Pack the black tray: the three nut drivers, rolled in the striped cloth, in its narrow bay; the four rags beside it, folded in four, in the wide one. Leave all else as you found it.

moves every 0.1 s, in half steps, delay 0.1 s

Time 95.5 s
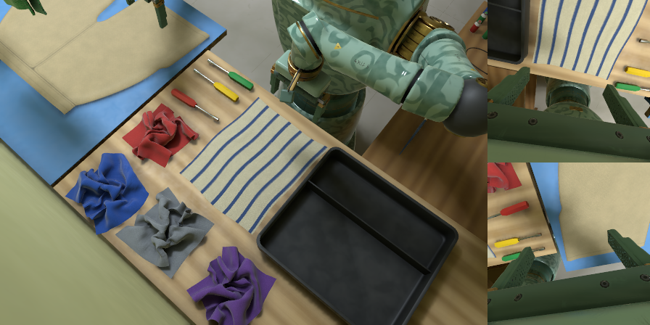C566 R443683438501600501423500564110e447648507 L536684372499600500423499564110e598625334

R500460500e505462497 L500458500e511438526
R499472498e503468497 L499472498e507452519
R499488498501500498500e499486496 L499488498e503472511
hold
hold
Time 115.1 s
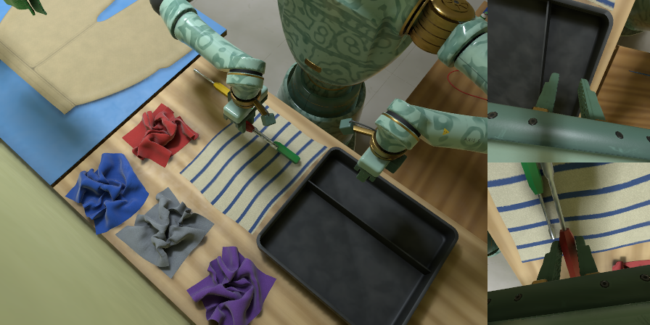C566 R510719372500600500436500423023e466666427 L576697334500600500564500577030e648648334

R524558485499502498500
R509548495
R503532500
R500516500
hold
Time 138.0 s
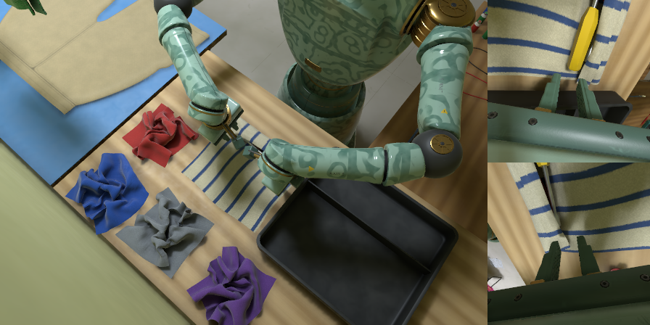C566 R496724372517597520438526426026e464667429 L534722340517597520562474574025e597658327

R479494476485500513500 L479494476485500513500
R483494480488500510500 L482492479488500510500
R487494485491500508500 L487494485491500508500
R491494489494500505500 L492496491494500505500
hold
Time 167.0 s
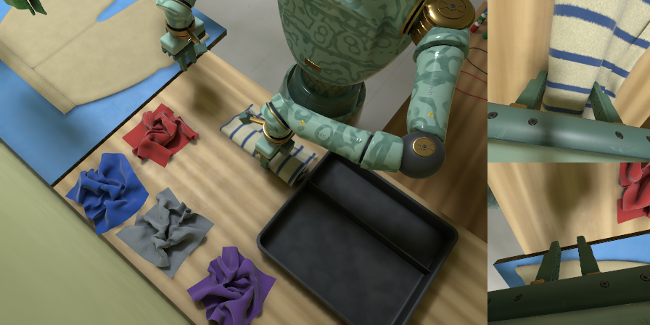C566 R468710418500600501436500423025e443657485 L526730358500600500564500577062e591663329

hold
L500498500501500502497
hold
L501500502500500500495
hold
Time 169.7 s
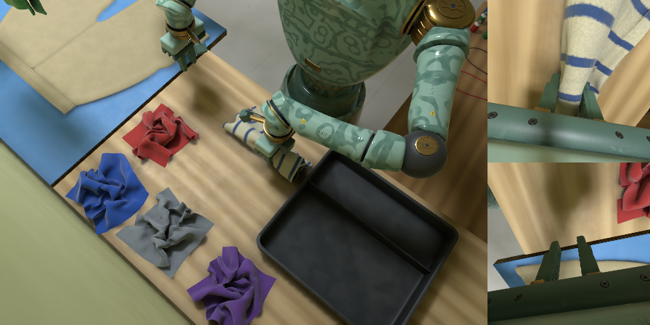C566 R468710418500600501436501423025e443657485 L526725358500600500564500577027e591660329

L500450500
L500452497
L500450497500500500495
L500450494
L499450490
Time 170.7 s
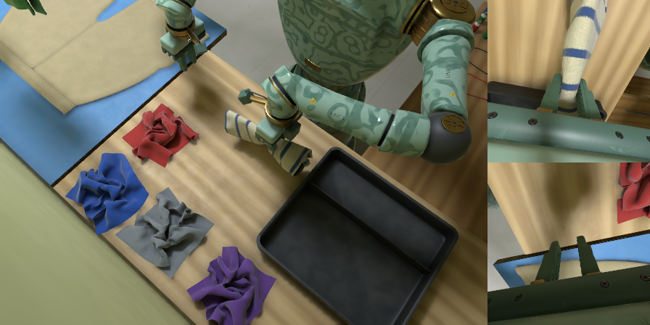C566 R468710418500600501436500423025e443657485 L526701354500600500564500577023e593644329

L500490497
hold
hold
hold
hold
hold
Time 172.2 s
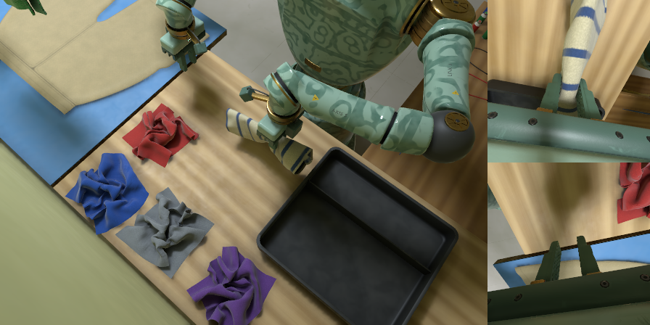C566 R468710418500600501436501423025e443657485 L527701355500600499564500576023e594643328

L516514528
L515520527
L511526522
L504530515501500502500
L501532510
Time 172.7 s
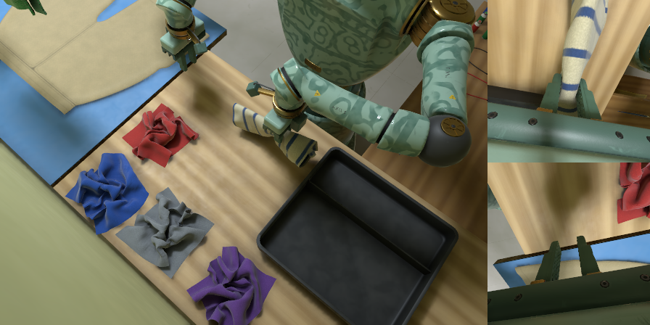C566 R468710418500600501436500423025e443657485 L530707362500600500564500576023e594648328

L500534506
L500534503
L497532500
L492532494
L490530488
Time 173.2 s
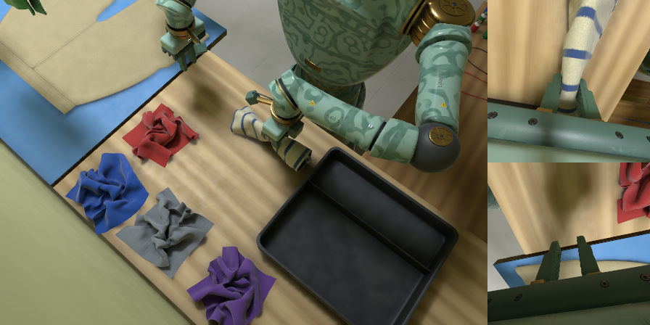C566 R468710418500600501436500423025e443657485 L530716363500600501564499577023e593653328

L490526485
L491522486
L492516491
L495512494
hold
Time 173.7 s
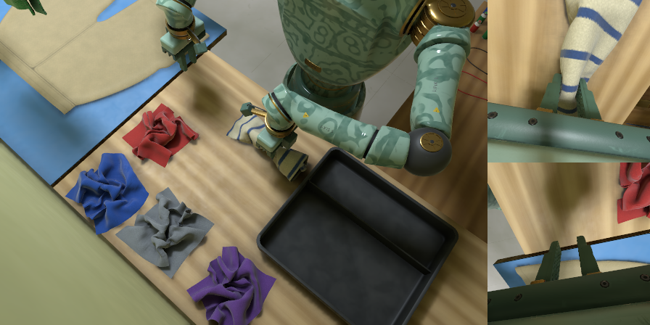C566 R468710418500600501436500423025e443657485 L527722359500600501564499577023e592659328

hold
L502506499
hold
hold
hold
L500500497
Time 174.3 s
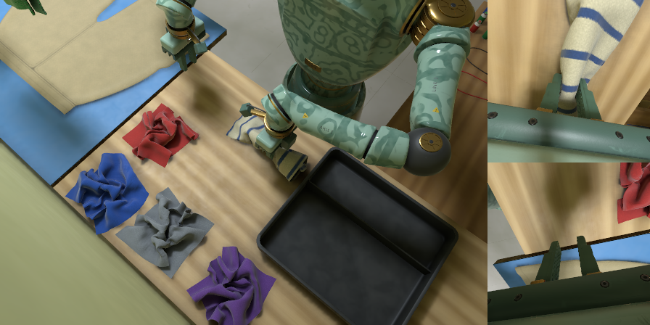C566 R468710418500600501436500423025e443657485 L527723359500600501564500577023e592659328

L496496493
L493496488
L490496485
L487498485497500500500
L487502485
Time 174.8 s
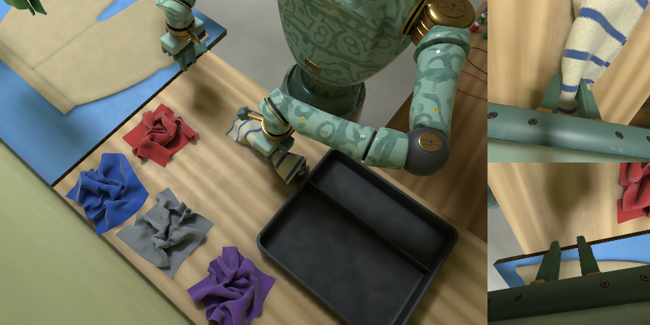C566 R468710418500600501436500423025e443657485 L525722356500600500564499577023e591659328

L488506486
L491510489
L495510494
L499510496
hold
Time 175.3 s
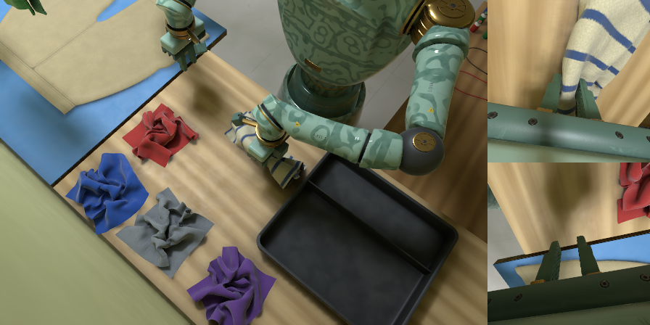C566 R468710418500600501436500423025e443657485 L522724353500600499564500577023e589660329

hold
hold
L503506503
L503508503
L504510502
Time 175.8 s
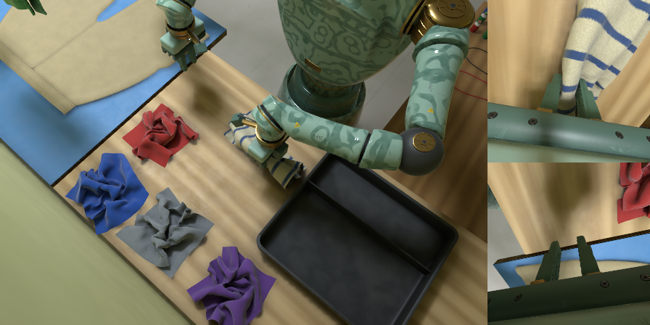C566 R468710418500600501436500423025e443657485 L522724353500600499564501577023e589660329

L501498502
L501498502
hold
hold
hold
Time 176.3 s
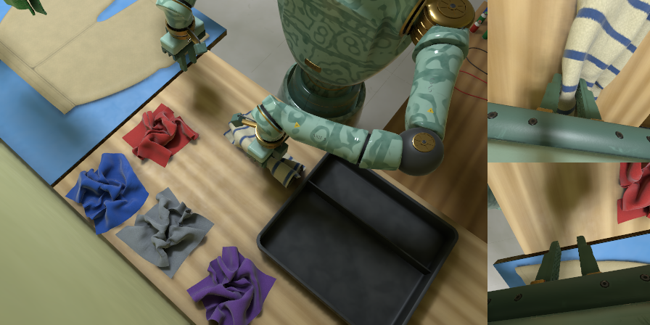C566 R468710418500600501436500423025e443657485 L522724353500600499564500577023e589660329

hold
L503500500500500500510
L503500500500500500507
L501500502
hold
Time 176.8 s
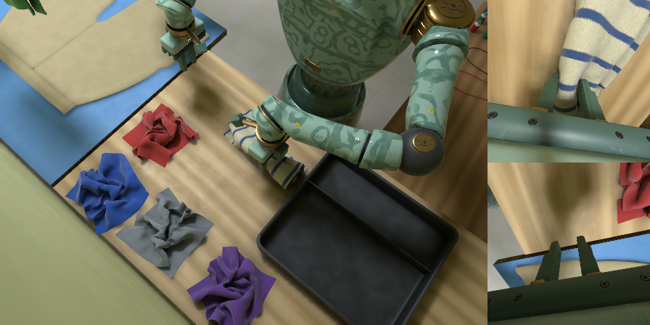C566 R468710418500600501436500423025e443657485 L522724353500600499564500577030e589660329

L501498502500500500510
hold
hold
hold
L500500500500500500510
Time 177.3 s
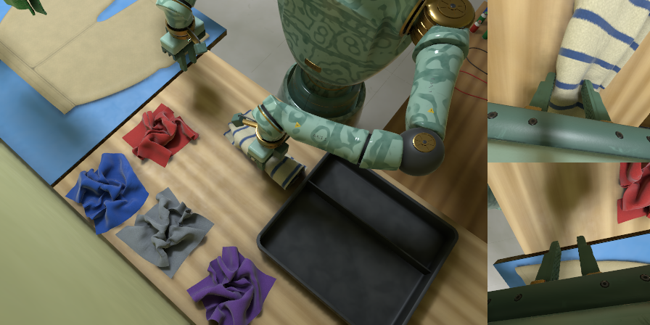C566 R468710418500600501436500423025e443657485 L522724353500600500564500577040e589660329

hold
hold
hold
L501486502
L501470502
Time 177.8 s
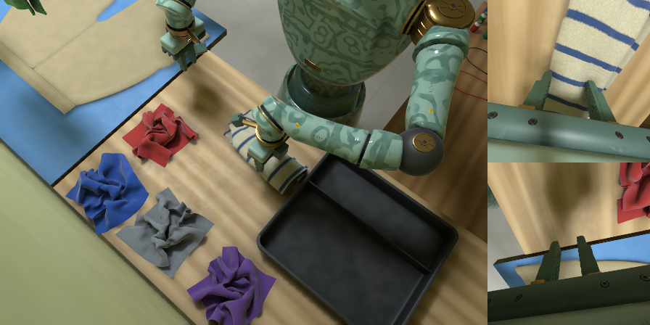C566 R468710418500600501436500423025e443657485 L522724353501600500564500577050e589660329

L503454500501500502500
L508450501501500502491
L524462501
L540478501500500500487
L550488500
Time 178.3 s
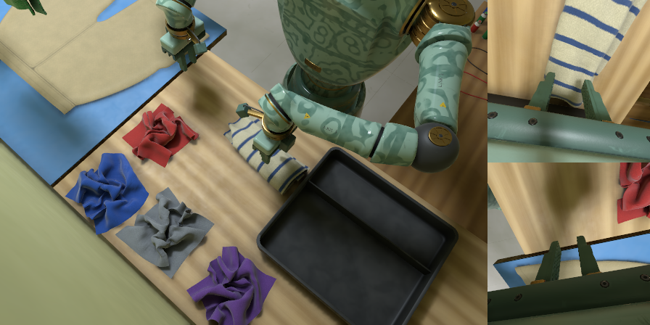C566 R468710418500600501436501423025e443657485 L527713353499600500564500577036e595653327

L555494501502500499495
L557498499
L557498499500500500497
L555498501
L548498501
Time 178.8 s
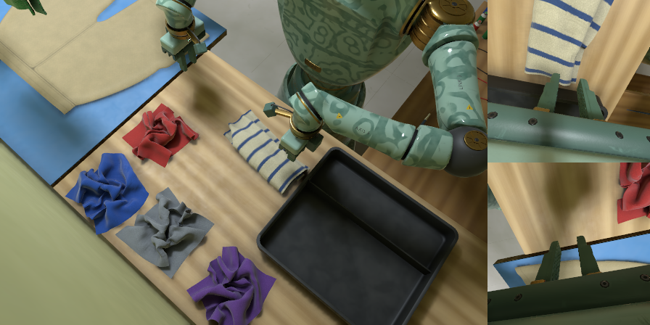C566 R468710418500600501436501423025e443657485 L542712353499600500564501577028e610652325

L537500500
L524500501
L511500501
hold
hold
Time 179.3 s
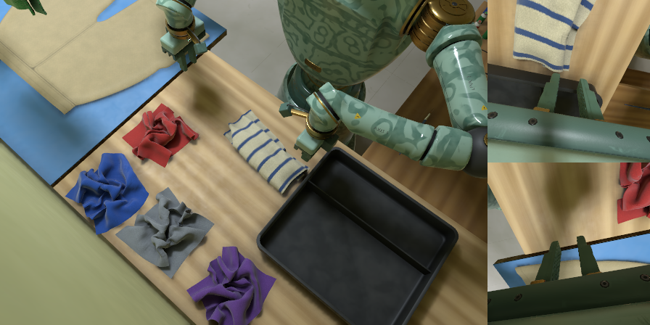C566 R468710418500600501436500423025e443657485 L548712353499600500564500577028e615652325

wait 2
R512500498500508500500 L503500503500492500500
R523502493500518500500 L504502505500482500500
R534504487500526500500 L505504506500474500500
R541504484500532500500 L505506506500468500500
R544504484500534500500 L505506506499466498500
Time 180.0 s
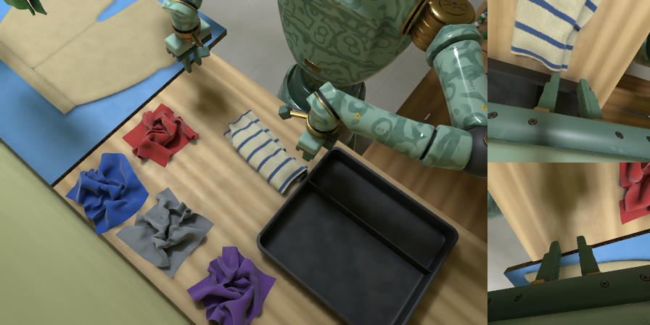C566 R473711416500600501425500434025e442656479 L549713354499600500552500586028e615651325

R544506484499534498500 L505506506499466498500
R542506485499534498500 L504506507500466500500
R542506485499534498500 L505506506500466500500
R541506484500534500500 L504506505500466500500
R538506483500534500500 L501506504500466500500
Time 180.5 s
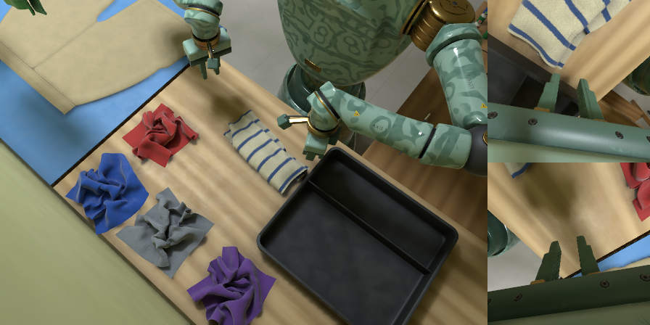C566 R484713412500600500409500459025e443655471 L550715355500600500524500597028e615650325

R534508482499536498500 L501506504500466500500
R534508482500536497500 L501506502500466500500
R534508482502534499500 L501508502500468500500
R533508480500534500500 L500508503500468500500
R531508481499534498500 L498506501500470500500
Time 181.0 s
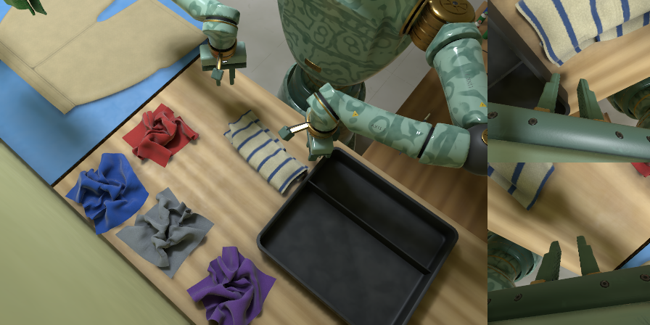C566 R493715407500600501400500492025e446653459 L550717356500600500492500600028e614650325

R531510481499534498500 L498506501498470501500
R531510481500534500500 L498506501498470501500
R530510480500534500500 L498506501500472500500
R529510481500534500500e514506467 L497508500500472500500
R530512483500534497500e515506469 L496508501500470500500
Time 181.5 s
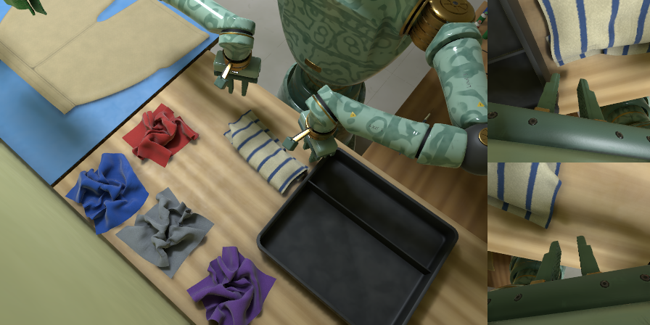C566 R502718400499600500404499528025e451652447 L549720356500600500460500592028e613649325

R529512481500534497500e515502472 L496506501500470500500
R526512481500534500500 L496506498500472500500
R527514482500534500500 L496508498500472500500
R527514482500534500500 L496508498500472500500
R524512485500532500500 L493506498500472500500
